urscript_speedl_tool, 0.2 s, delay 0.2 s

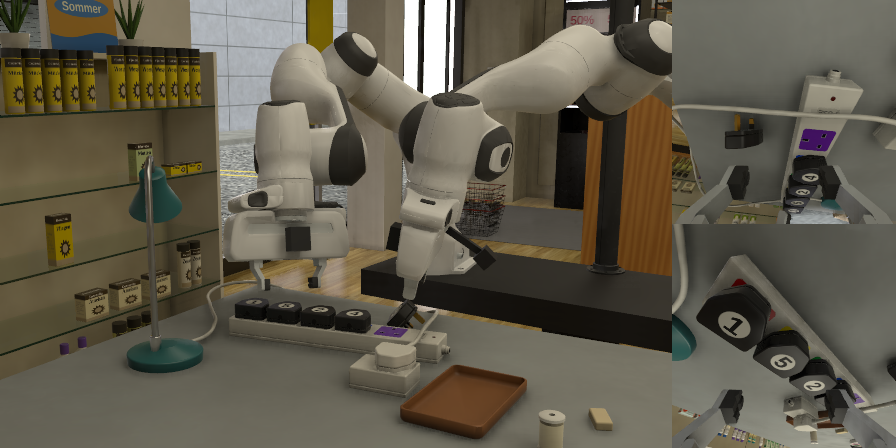R -73 310 1168, 5 96 -26, 90 8 44, 70. L 119 305 1140, -18 98 9, -28 4 -96, 60. Camera 402, 0 18 98, 100 0 0

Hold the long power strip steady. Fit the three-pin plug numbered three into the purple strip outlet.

speedl(in_tool([0.073, -0.031, -0.006, -0.43, -0.05, -1.08]), a=5) # right
rq_move(31) # right
speedl(in_tool([-0.082, -0.112, 0.026, -0.08, 0.59, -0.18]), a=5) # left
rq_move(64) # left
